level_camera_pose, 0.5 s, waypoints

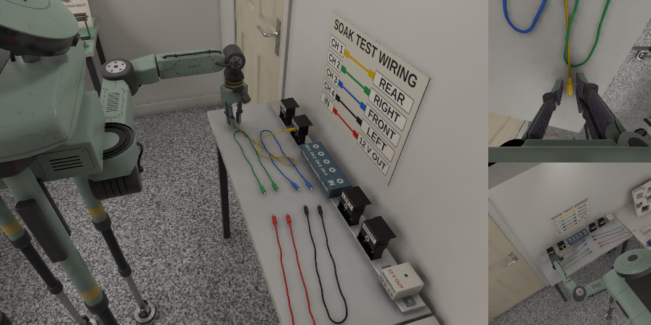R -39 722 1059, -1 100 0, -82 0 -57, 22. Base. Camera 756, 0 66 75, 100 1 0
R490680515499600500418500443022 B500500500

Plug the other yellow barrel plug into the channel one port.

R490684515499600501418500443022
